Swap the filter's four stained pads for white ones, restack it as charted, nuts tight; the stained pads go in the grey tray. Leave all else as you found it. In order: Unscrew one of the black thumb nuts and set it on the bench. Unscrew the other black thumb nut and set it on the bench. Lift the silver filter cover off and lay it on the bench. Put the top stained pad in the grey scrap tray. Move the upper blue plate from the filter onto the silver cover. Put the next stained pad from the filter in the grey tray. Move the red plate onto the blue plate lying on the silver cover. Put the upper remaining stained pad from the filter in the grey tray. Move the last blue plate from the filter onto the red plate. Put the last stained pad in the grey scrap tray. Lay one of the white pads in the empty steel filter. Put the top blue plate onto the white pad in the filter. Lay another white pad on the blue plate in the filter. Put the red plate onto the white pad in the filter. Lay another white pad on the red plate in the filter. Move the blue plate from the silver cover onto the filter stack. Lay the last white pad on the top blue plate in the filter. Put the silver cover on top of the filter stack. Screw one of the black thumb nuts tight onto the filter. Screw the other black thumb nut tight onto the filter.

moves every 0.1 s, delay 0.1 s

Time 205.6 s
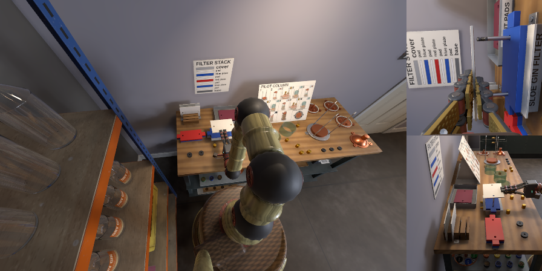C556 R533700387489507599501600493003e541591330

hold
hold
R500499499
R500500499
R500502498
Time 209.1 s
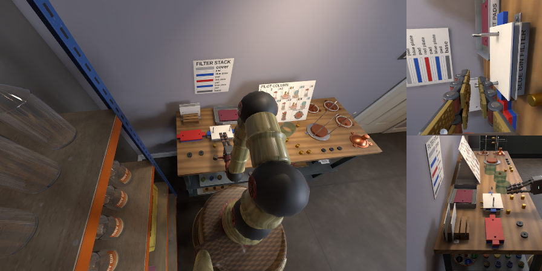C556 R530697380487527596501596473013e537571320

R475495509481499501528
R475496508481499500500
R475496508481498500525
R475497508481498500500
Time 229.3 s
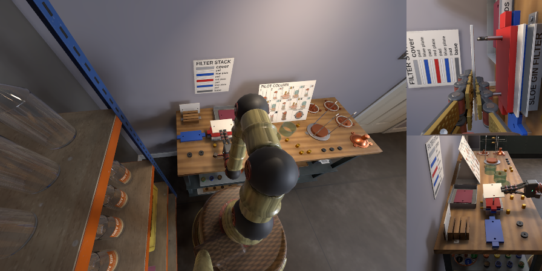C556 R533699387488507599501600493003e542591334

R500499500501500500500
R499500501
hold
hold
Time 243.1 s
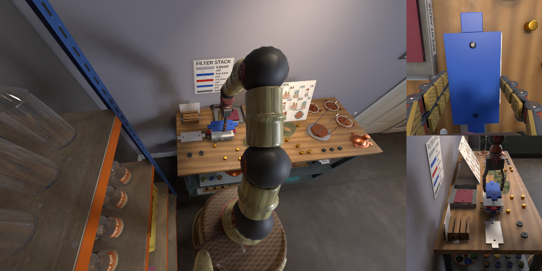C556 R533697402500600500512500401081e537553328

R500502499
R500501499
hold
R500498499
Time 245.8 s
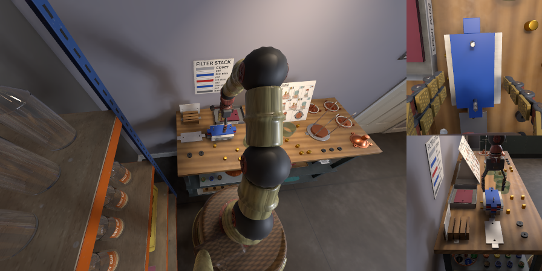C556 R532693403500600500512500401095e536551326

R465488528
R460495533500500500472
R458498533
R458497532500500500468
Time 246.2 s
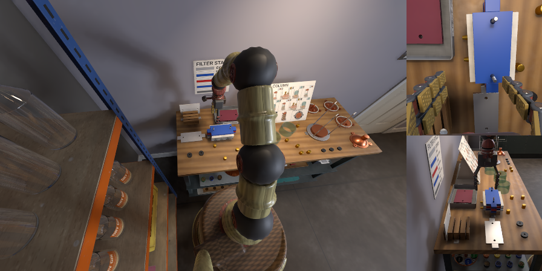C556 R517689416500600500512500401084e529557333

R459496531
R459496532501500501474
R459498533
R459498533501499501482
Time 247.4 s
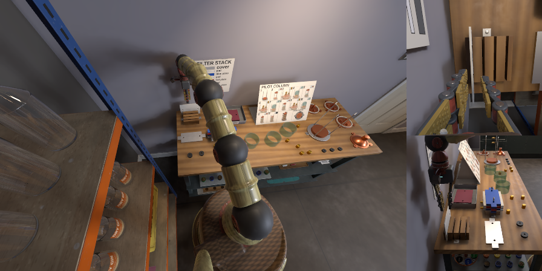C556 R470688452501600499512499401022e506596355

hold
hold
hold
hold
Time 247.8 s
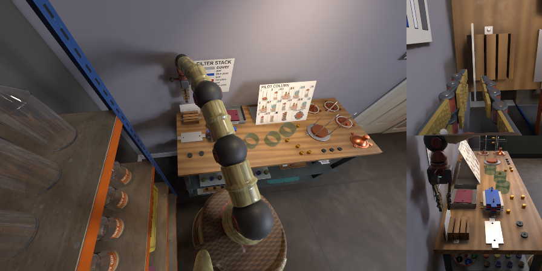C556 R470688453500600500512500401022e506595355

R502498499
R503498498
hold
hold
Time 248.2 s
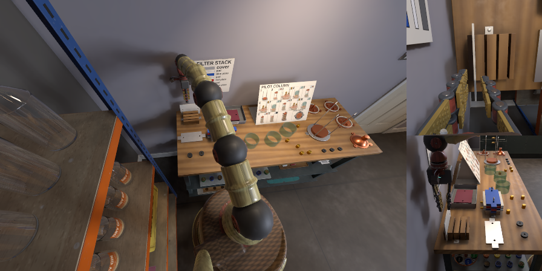C556 R471688453500600500512500401022e506595355

hold
R504507499500500500497
R506515499500500500495
R507519498
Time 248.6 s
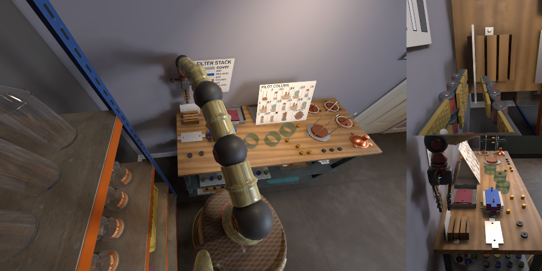C556 R472691453500600500513500401022e506596356

R505517498
R503516498
R502514498
R501507499
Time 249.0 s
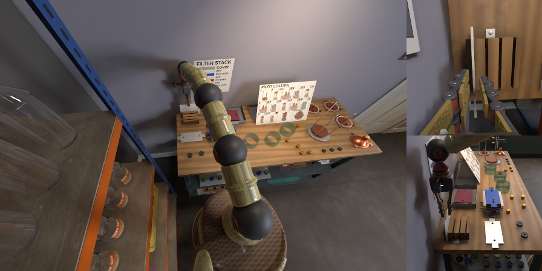C556 R473699453500600499513499401017e506599356

R501501499
hold
R502498498501500500483
hold
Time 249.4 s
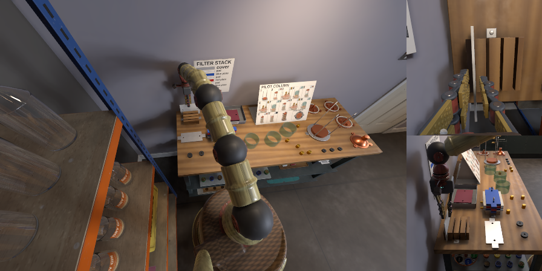C556 R473700453500600500512500401017e506599356

hold
hold
hold
hold
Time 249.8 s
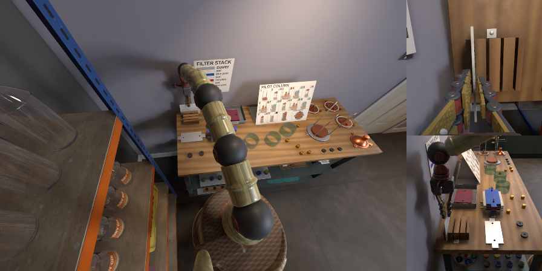C556 R473700453500600500512500401004e506599356

hold
hold
hold
R501498498
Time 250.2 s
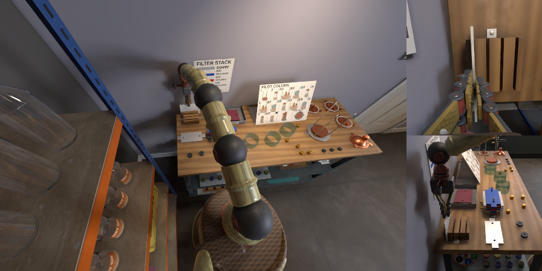C556 R473700453500600500512500401003e506599356

hold
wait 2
R501487499
R502476499
R502465497
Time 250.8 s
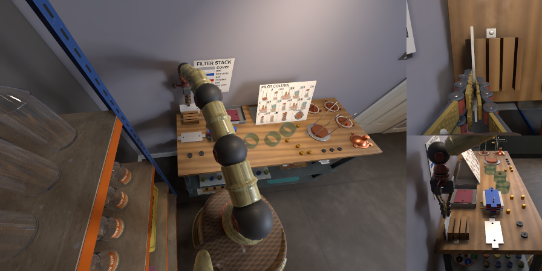C556 R473697452500600501512501401003e507596355

R504465495501500501500
R509474490505500502500
R516488484509500503500
R519495479512500504500
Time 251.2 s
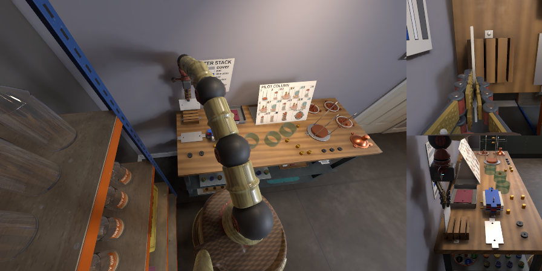C556 R475686450498600506512506401003e511580348

R522497476514500505500
R525500473515500505500
R527501471517500504500
R527501471517500504500
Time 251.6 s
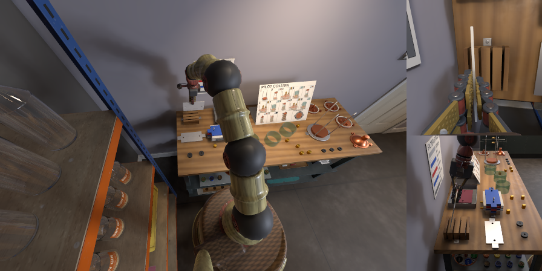C556 R484685440491596528511529405003e518560333

R527501471517500504500
R527502472518501503500
R525502471518500503500
R525502471518500503500
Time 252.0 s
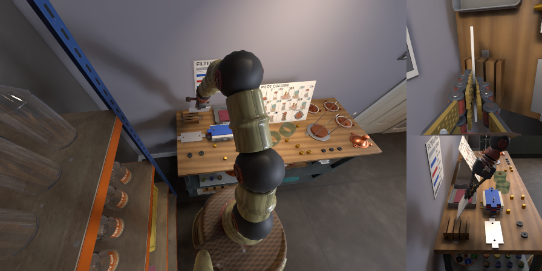C556 R495687428486584553508554416003e525551320

R527503472518501503500
R529503472518502502500
R528503472518502502500
R527504472519502501500
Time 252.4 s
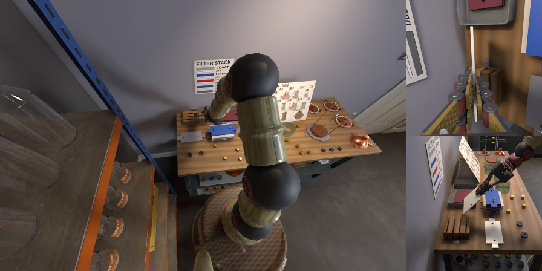C556 R507688416484566573505575434003e529551315

R526505473519502501500
R526505473519502501500
R527505472519501501500
R527505472519501500500
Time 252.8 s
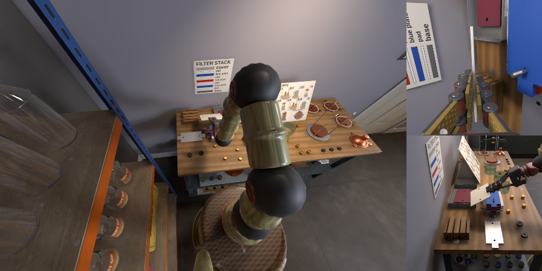C556 R518691403485543589502590457003e533560320

R527506472519502500500
R526507473519503500500
R523509476517503500500
R519511481514502500500
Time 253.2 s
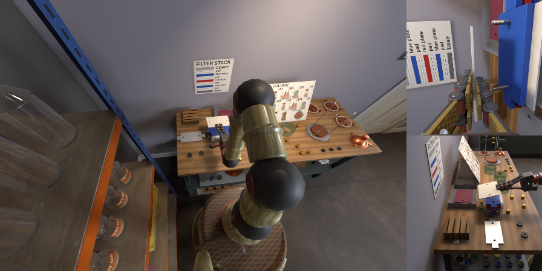C556 R529694391487518598501598482003e539580329

R512515489509502500500
R506516495504501500500
R501510499
R500503499
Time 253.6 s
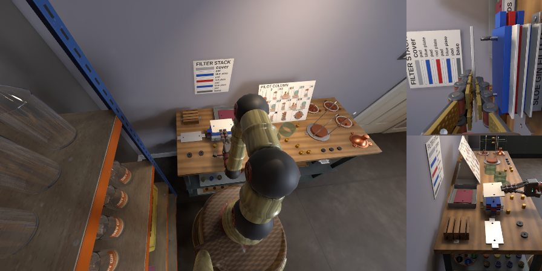C556 R533700386489507599501600493003e541592333

hold
hold
hold
hold
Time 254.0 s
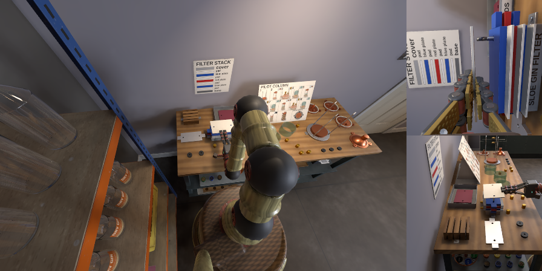C556 R533700387489507599501600493003e541592334

R500499500
R499498500
hold
hold
hold
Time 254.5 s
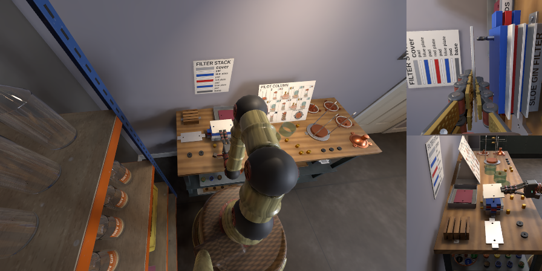C556 R533700387489507599501600493003e541592334

R500500499
R500501499
R500502499
R501503499
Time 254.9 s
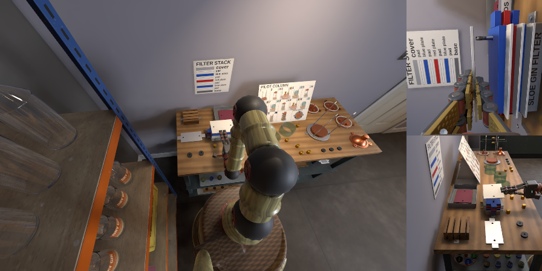C556 R533701387489507599501600493003e541593334

R501503499
R500503499
R500501499
hold
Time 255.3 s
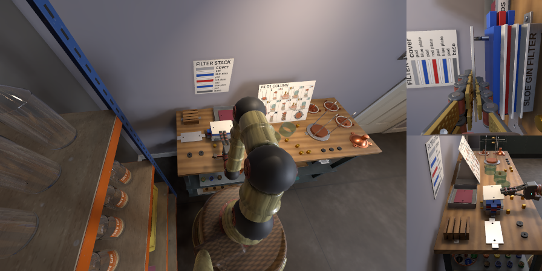C556 R533703387489507599501600493003e541595335

hold
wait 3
R500498498
hold
hold
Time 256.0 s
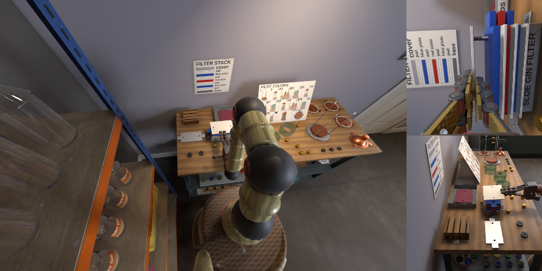C556 R533703387489507599501600493003e541595335

R501500499
R500505499
R500510499
R500511499
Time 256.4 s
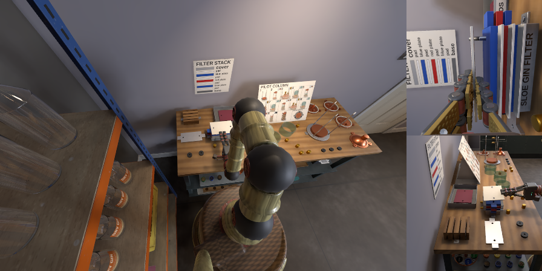C556 R533706387489507599501600493003e541598336

R501509499500500500510
R501505499500500500507
hold
hold
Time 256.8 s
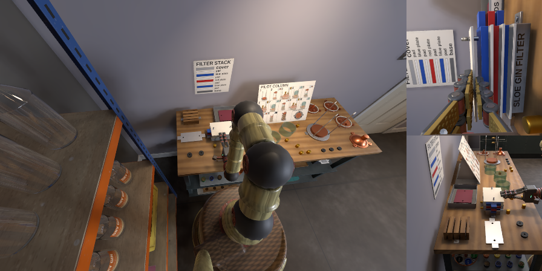C556 R533708387489506599501600494009e541602337

R500499499
hold
hold
hold
